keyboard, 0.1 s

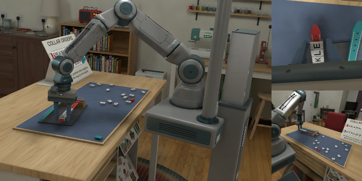R -274 544 1389, 0 100 1, -99 0 11, 38. Camera 601, 2 28 96, 100 -6 0

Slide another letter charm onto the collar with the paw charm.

> r21 w3 e1
